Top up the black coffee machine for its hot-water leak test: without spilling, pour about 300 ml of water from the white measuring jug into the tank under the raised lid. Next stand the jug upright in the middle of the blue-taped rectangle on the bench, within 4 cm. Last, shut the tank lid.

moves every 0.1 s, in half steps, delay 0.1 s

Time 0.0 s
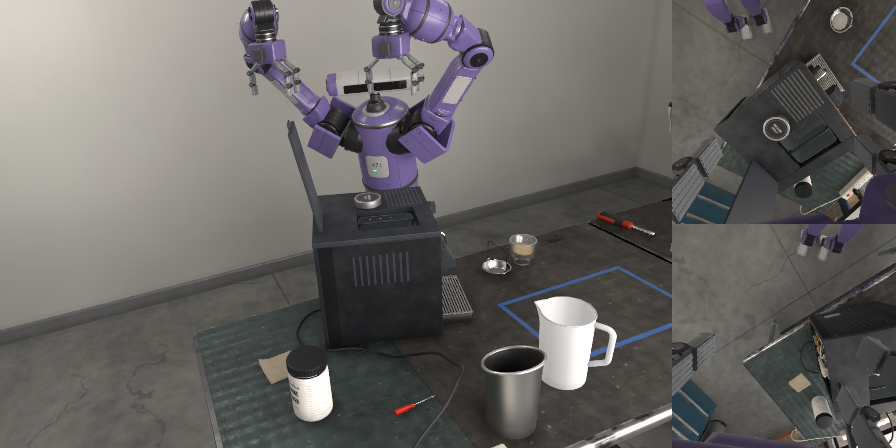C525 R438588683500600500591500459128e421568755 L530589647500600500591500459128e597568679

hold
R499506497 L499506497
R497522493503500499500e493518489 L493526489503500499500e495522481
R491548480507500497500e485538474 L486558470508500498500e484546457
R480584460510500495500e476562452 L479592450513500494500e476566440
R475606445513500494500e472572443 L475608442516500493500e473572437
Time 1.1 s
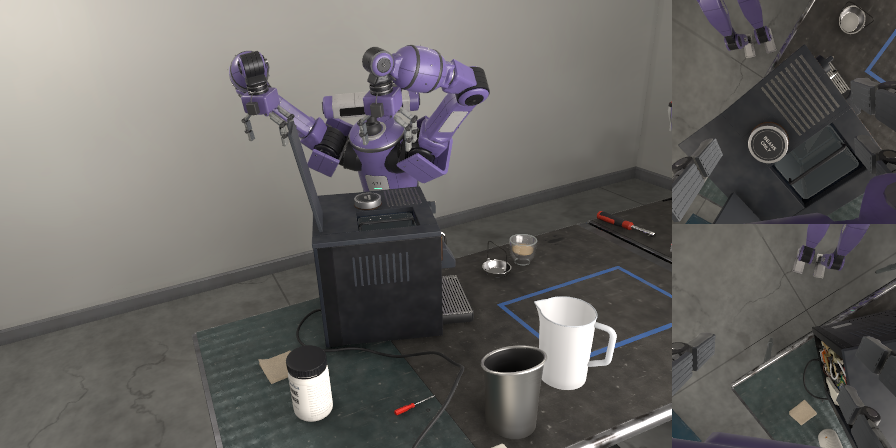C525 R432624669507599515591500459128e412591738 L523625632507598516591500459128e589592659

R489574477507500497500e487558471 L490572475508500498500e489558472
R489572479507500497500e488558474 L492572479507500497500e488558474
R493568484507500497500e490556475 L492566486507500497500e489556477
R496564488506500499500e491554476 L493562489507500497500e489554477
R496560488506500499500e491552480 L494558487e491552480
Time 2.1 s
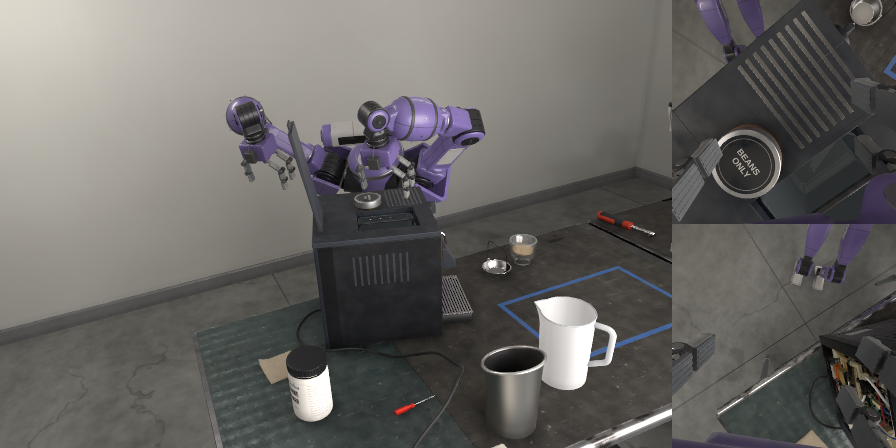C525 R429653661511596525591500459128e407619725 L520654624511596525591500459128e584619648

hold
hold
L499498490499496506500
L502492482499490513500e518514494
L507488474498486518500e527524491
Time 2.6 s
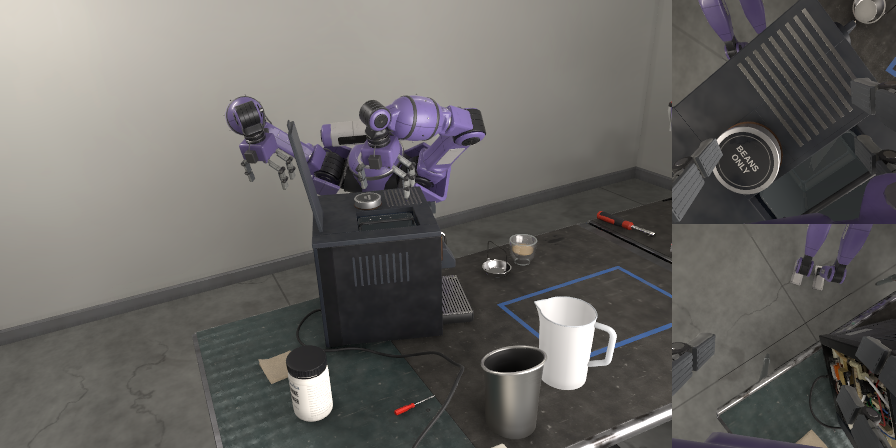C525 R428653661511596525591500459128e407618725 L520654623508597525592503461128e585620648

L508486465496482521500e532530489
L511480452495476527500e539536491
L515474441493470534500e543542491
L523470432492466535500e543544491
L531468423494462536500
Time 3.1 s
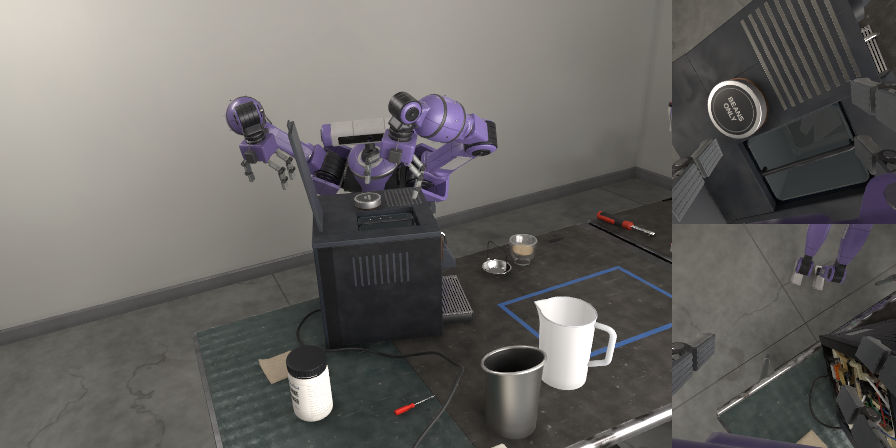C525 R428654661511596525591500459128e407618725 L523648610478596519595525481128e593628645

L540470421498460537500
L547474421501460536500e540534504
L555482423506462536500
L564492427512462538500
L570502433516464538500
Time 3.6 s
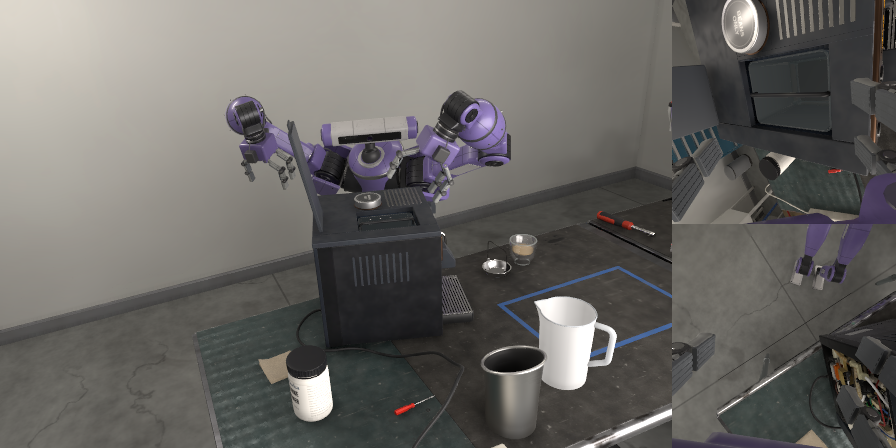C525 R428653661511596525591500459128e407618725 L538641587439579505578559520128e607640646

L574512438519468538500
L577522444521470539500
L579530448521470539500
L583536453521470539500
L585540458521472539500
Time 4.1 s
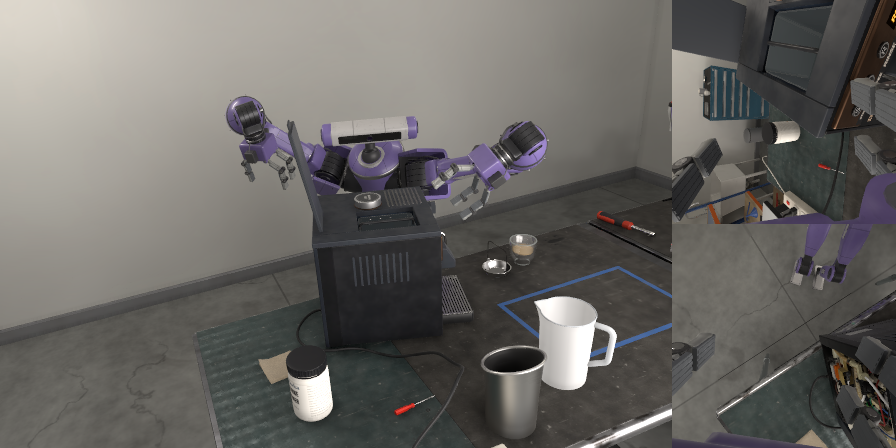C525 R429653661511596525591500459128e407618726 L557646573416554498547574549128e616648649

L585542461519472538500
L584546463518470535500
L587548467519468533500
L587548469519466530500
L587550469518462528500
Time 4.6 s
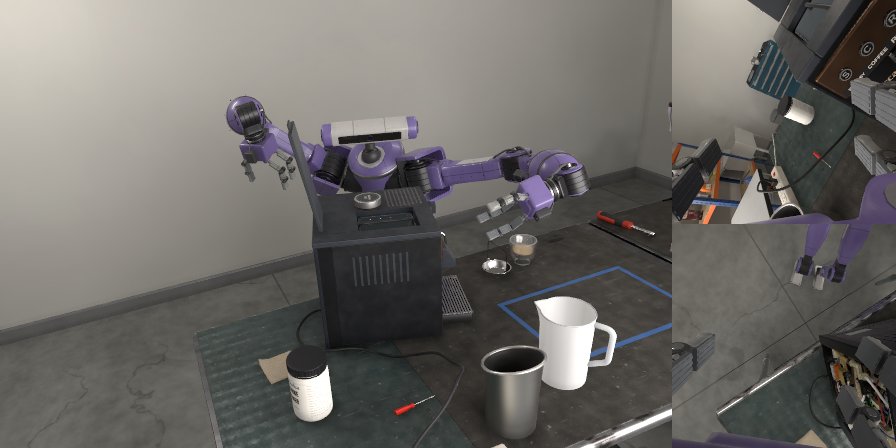C525 R429653661511596525591500459128e407618725 L583660562406523476499570572128e628658659

L584554470519460526500
L581560472520460524500
L576566472521458523500e527512540
L570572470522456521500
L563578471523456519500
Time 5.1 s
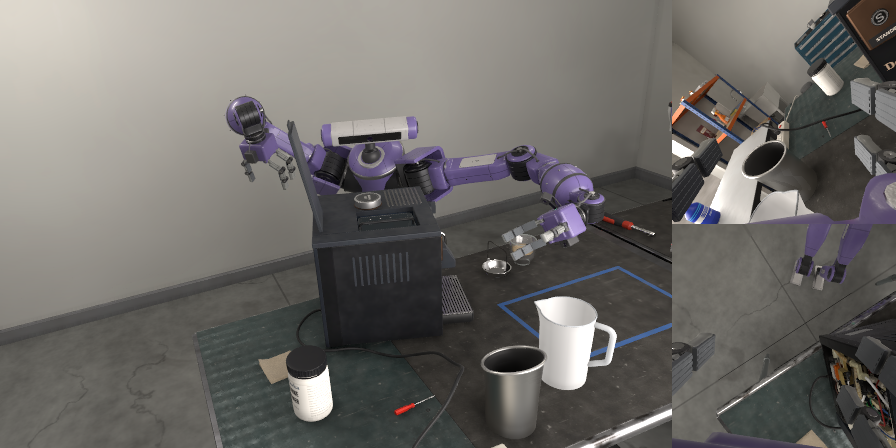C525 R429654661511596525591500459128e407618725 L603675554416510447459552575128e634660667

L556586471524458517500
L551590471524458517500
L547592470525458520500
L541594471523460519500
L531590472522464518500
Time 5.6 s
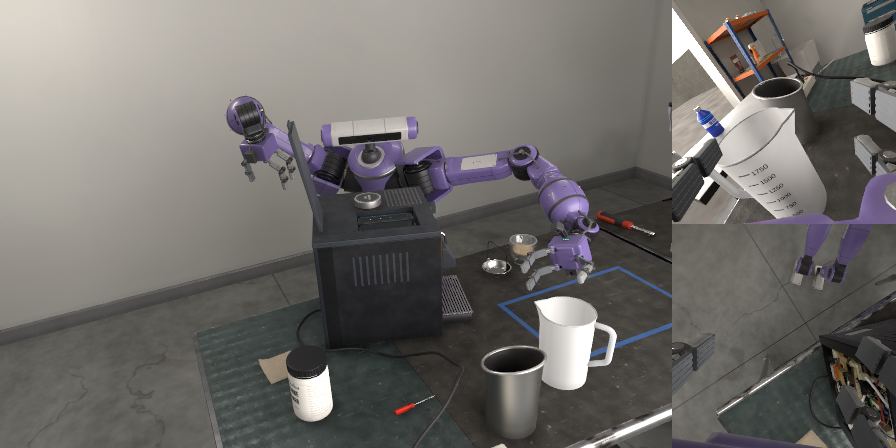C525 R429653661511596525591500459128e407619725 L618699546441512420424524560128e637661672

L526582474520466517500
L519570477517470515500
L514558478513476513500
L507546481510482511500
L503534483507486507500
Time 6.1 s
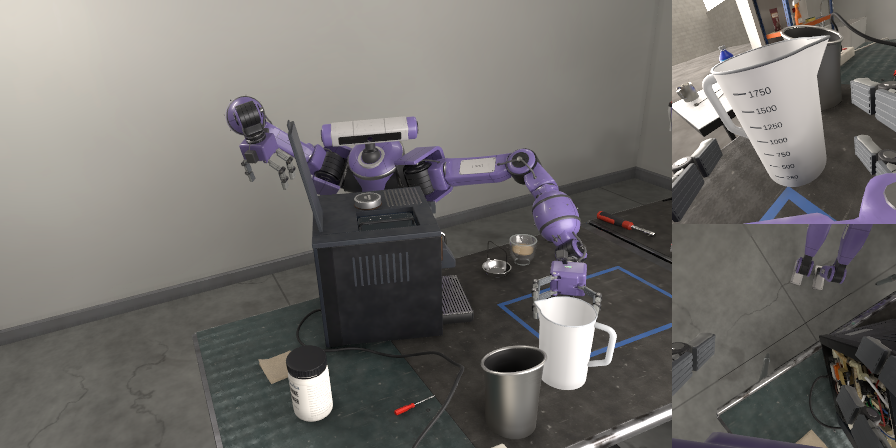C525 R429653661511596525591500459128e407619725 L625719540462518409408503539128e635663667

L501520491504492505500
L499506497502496501500
R500500500
hold
L500498500
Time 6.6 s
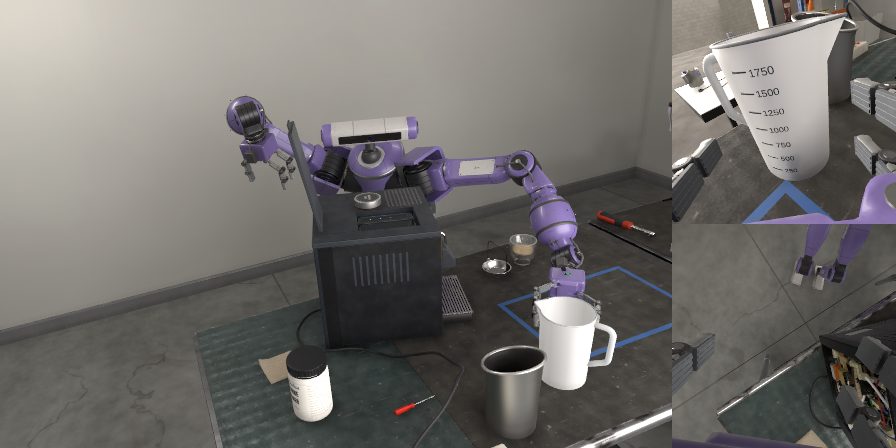C525 R429653661511596525591500459128e407619725 L625722538467520408406500534128e633663664

hold
L499500497
L497500493
L494502487
L491502480
L488504474
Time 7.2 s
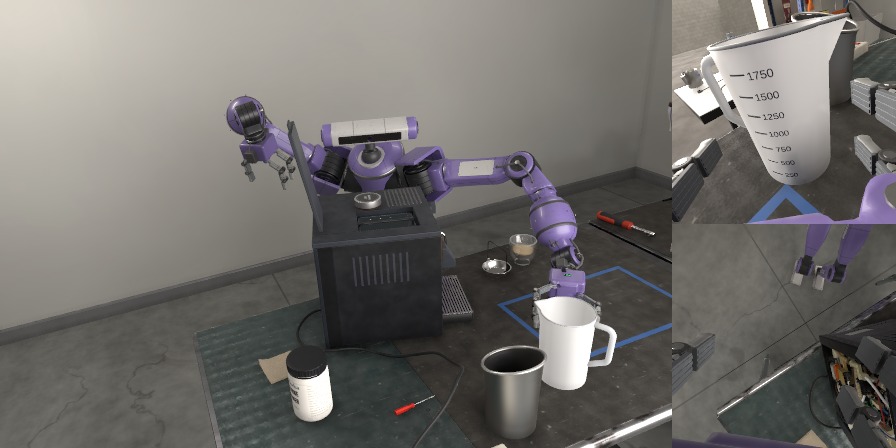C525 R429653661511596525591500459128e407619725 L624722536466520408406500534128e632663663

L487504468497500501500
L485508463e480518464
L484510457500500500500e479522466
L484512457
R500502500 L484506457
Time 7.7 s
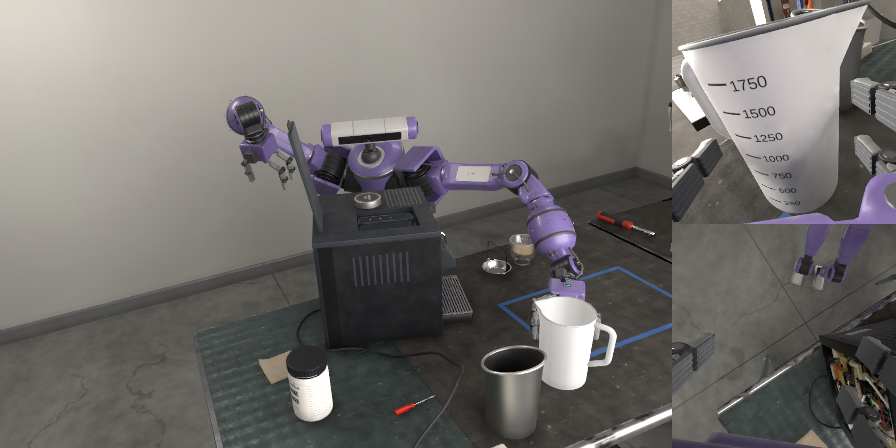C525 R429653661511596525591500459128e407618725 L620724526466519408406500535128e627667654

L487506464
R500500500 L489506472
L492504479
L494502482
L496502491
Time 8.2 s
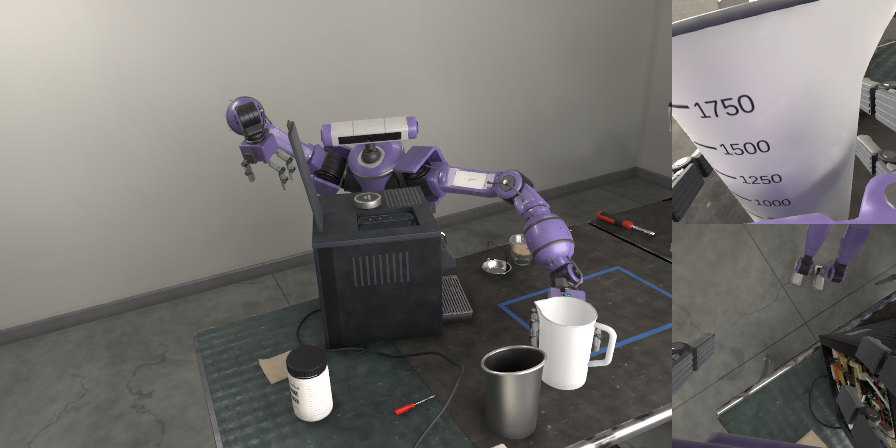C525 R429654661511596525591500459128e407618725 L617726518466519408406500535128e620672645

L499500497
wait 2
L500500500500500500460
L500500500500500500460
L500500500500500500460
hold
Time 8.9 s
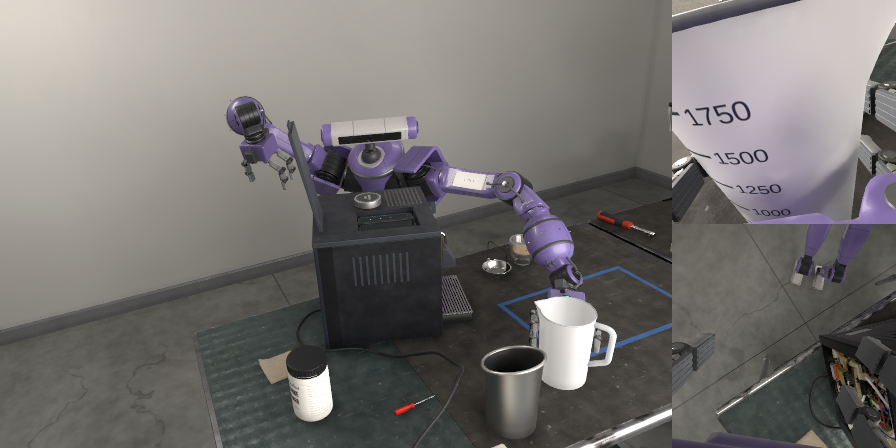C525 R429654661511596525591500459128e407618725 L616726517466519408406500534128e620672645

L500500500500500500460
L501500498500500500490
L500498500500500500490
L500494500500500500490
L500484500
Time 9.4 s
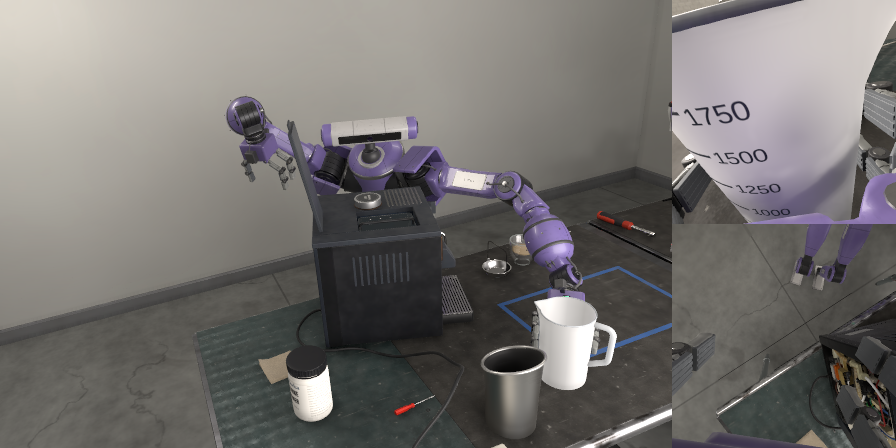C525 R429654661511596525591500459128e407618725 L616726517466519408406500534118e620672645

L501472503
L496460510
L493454519
L491452525
L490458531
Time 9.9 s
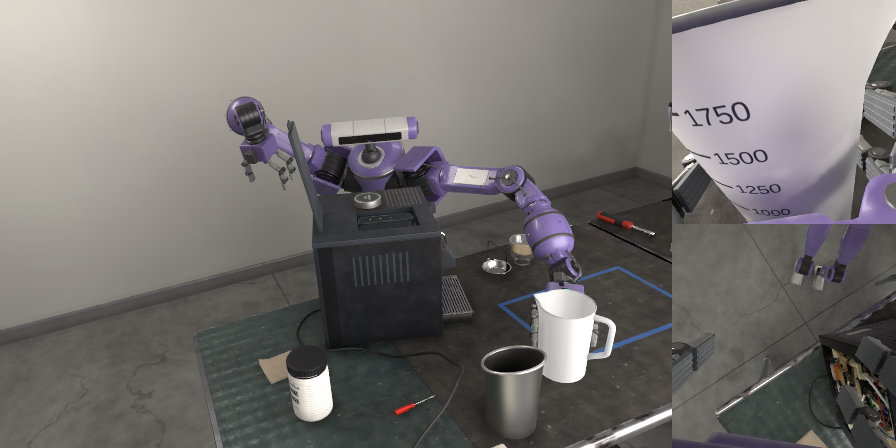C525 R429654661511596525591500459128e407618725 L616720519467519408406500534118e623668649

L487468532
L487476529
L490484524
L492490516
L495492509
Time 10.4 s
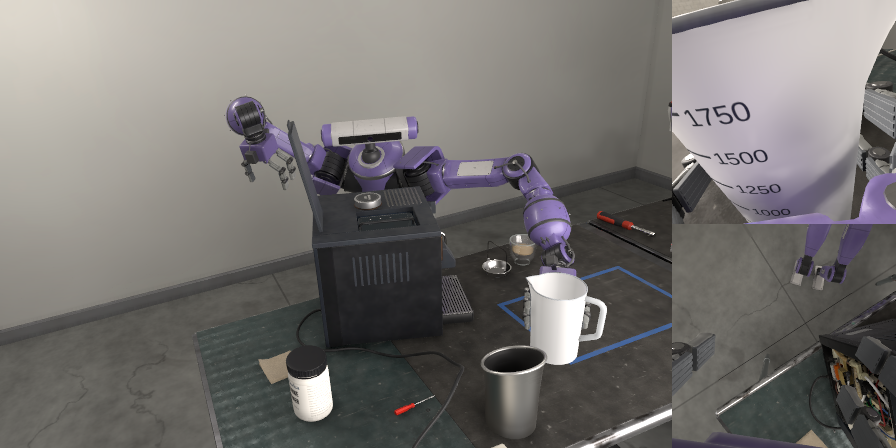C525 R429654661511596525591500459128e407618725 L613713527467519408406500534118e630663659

L497494505
hold
hold
hold
hold
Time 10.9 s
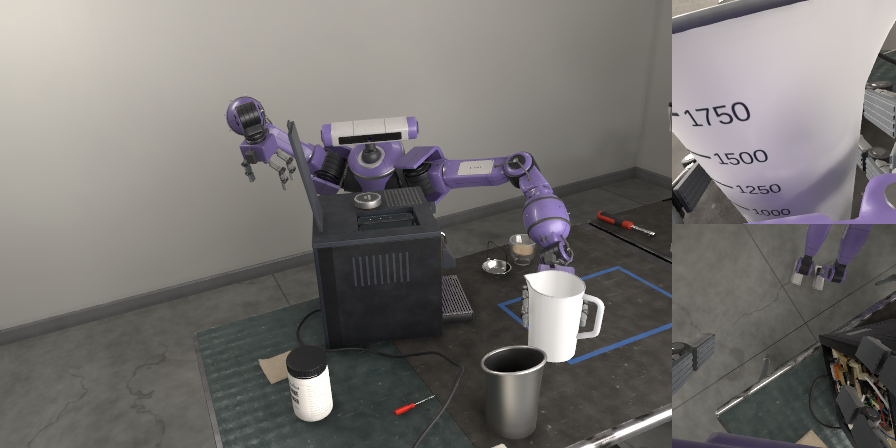C525 R429654661511596525591500459128e407618725 L613713528466519408406500534118e631663660

hold
L499494502
hold
hold
hold
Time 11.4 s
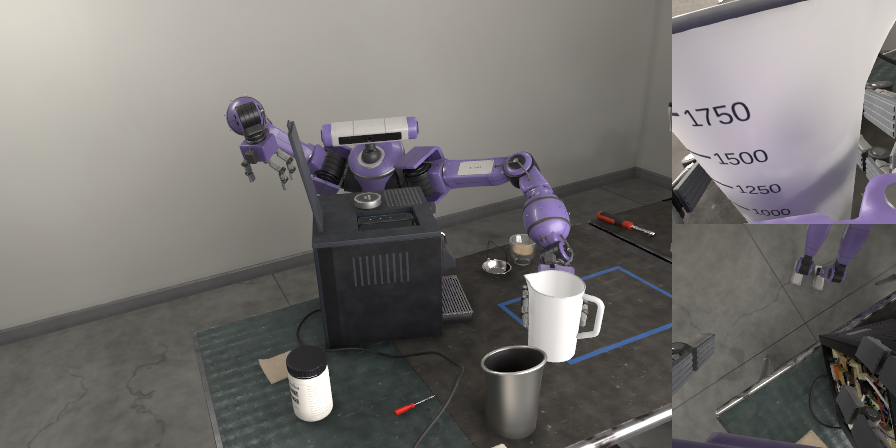C525 R429654661511596525591500459128e407618725 L612712528466519408406500534118e631663660

R499496502 L501492503
R500484504e502486504 L501480503e502488504
R501470506497500501500e505470508 L501462503e502474504
R501458506e506460506 L500450504e503464507
R500448504e508458503 L498440503497500501500e505462508
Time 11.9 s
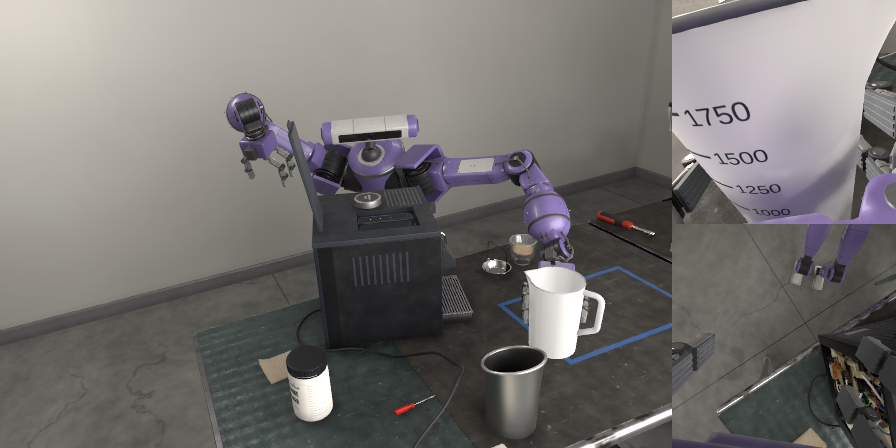C525 R429650661511596524591500459128e408615726 L613709527466519408406500534118e631660661

R498448503e509456501 L499444502e505462508
R501456503e505456503 L499450502e504462505
R501456503499500502500e507456504 L499448502e502460504
R500454504e509454505 L497444501e502462504
R500456504e507456504 L498448503e504464505
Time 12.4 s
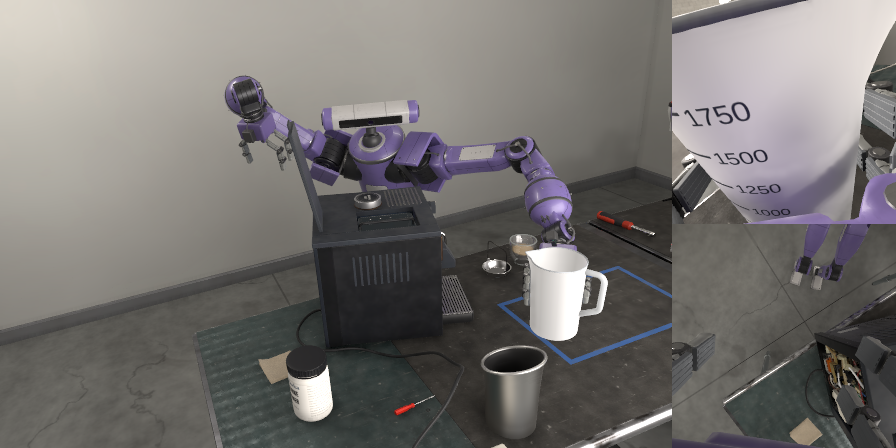C525 R429636662510597523591500459128e410603727 L613695528466518408406500534118e632649662

R500456504e507454504 L502450504e505464508
R501456503e509454505 L499448502e504466505
R499454502e511454505 L499450502e505468508
R497456501e514454504 L498454503e505474508
R497464501e515456502 L499460502e505482508
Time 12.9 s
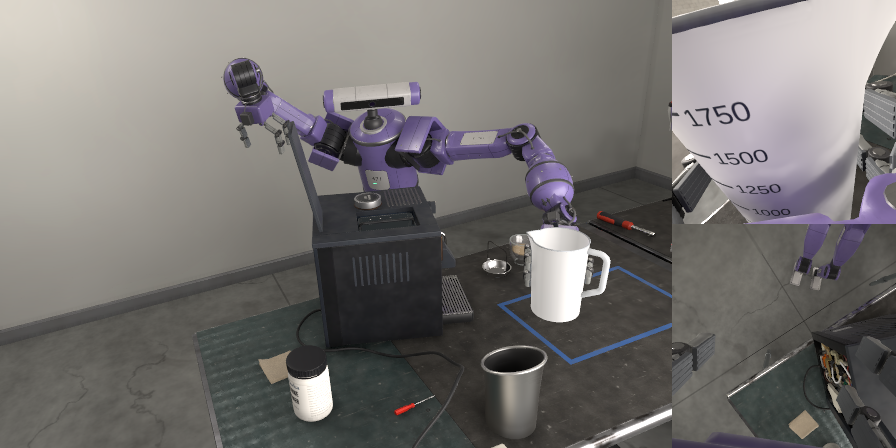C525 R429623662510597523591500459128e413590728 L613681528466517408406500535118e633640664

R498476499e517458503 L499472502e503492507
R496492495501500498500e515472498 L499492502503500499500e504510505
R495506492 L500508500
R496512495503500499500
R499496502500500500500
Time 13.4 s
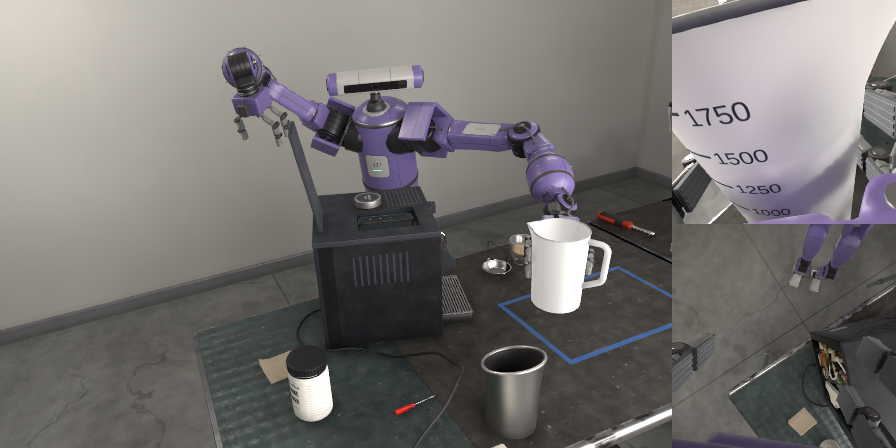C525 R429620661511596525591500459128e417582726 L613679528466520408406500535118e634641665

hold
hold
L491490504
L481490500501500498500
R498500499 L470488503
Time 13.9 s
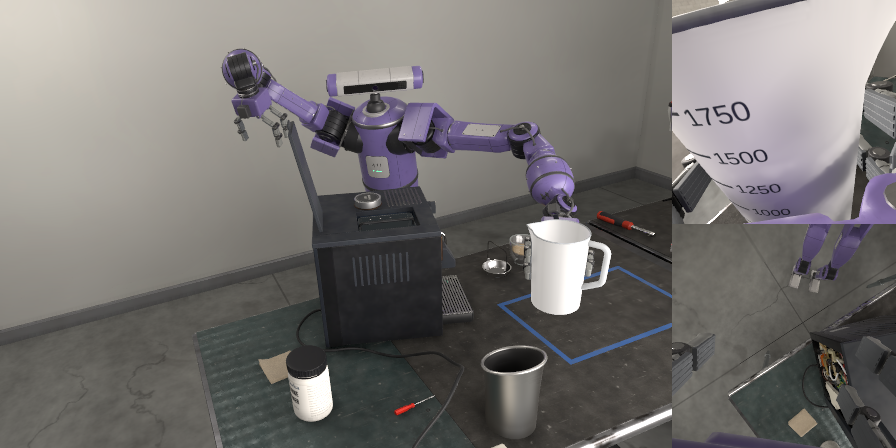C525 R429619661511596524591500459128e417582727 L612677528466519408406500535118e634640665

L465480507498498499500
L458476514498496499500
L453472518499496502500
L456472522
L467472522497500501500
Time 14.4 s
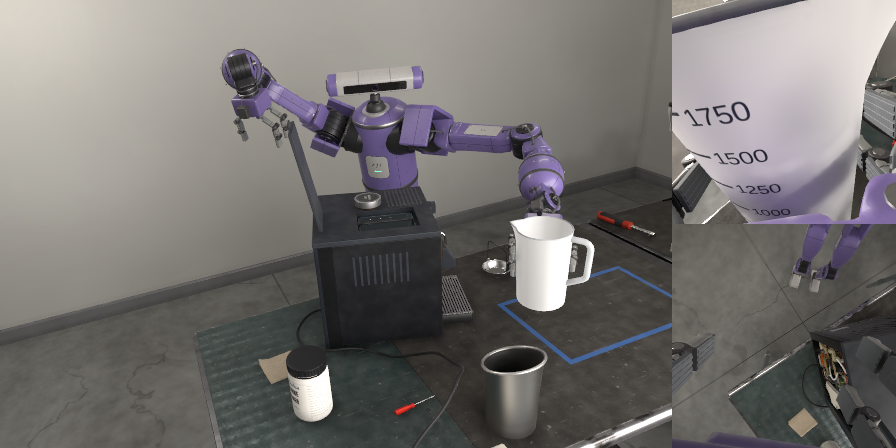C525 R429619661511596524591500459128e417582727 L602674530469520407405501532118e636642668

L477468521496498500500
L480468521496496500500
L477466526495496497500
L465454544492492490500
L458440564486488484500
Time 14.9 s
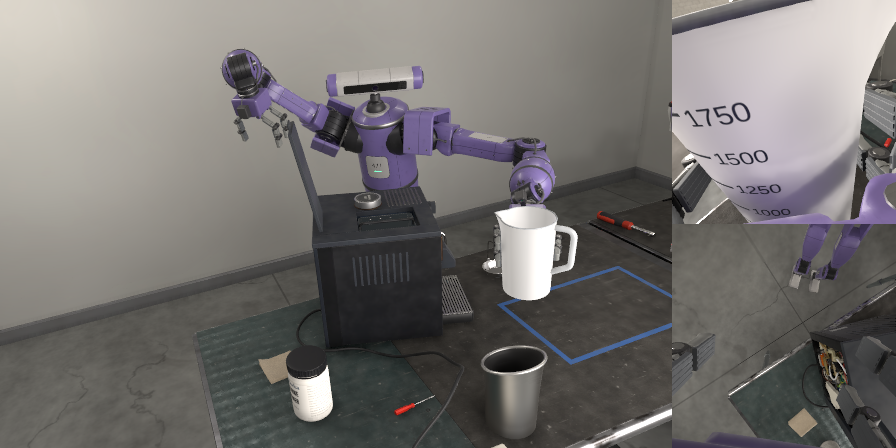C525 R429619661511596524591500459128e417582727 L596669536472520406404503529118e640656674

L463430576482486480500
L465430579481488474500
L468436579483490471500
L470444575484490469500
L468446574485490467500e508484510
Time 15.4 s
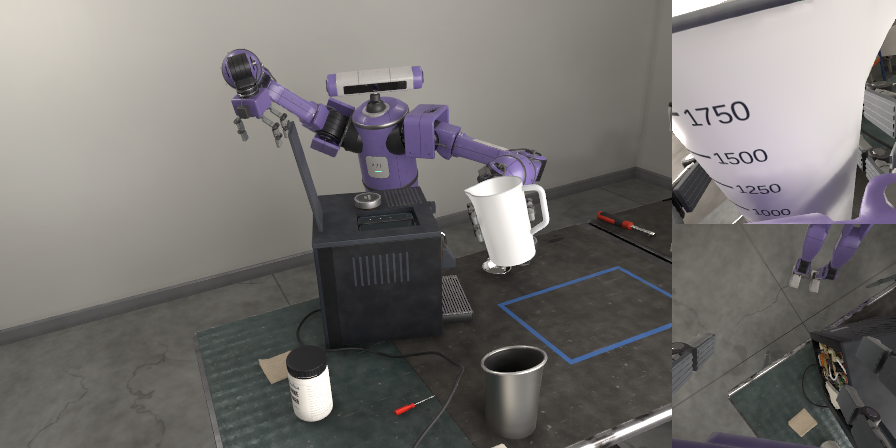C525 R429619661511596524591500459128e417582727 L587655555488511401405528514118e643668682

L466448573488490467500e509476505
L463452571491492466500e509462501
L460458569492494467500e507456497
L457460565493494470500
L454468559495494474500
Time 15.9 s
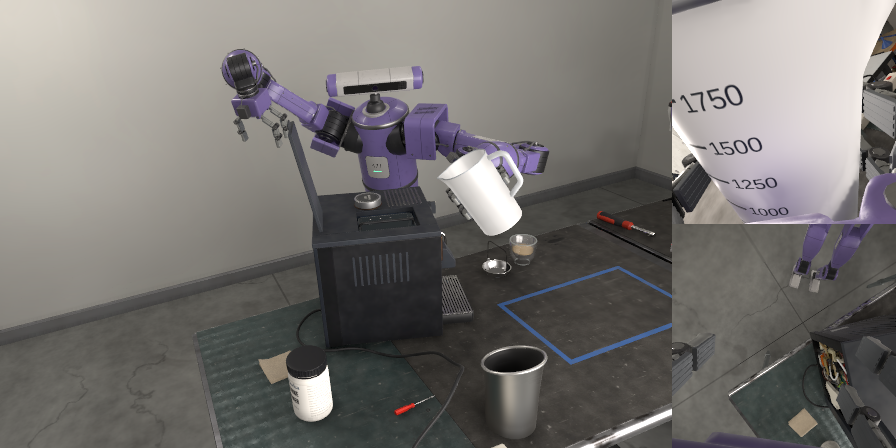C525 R429619661511596524591500459128e417582727 L578643575499502400417556502118e646661684

L452476548497496479500
L454480537496498483500
L458488526497500489500e483472471
L464492520500500493500e480482471
L473496514e486492477
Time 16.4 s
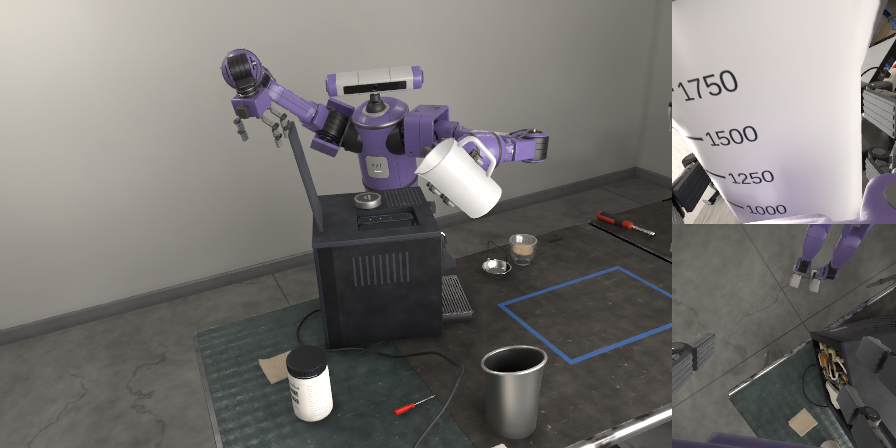C525 R429619661511596524591500459128e416582727 L567638587504498400428569496118e643650677

L479488508e491494485
Le494498491
hold
L499496502499500497500
hold
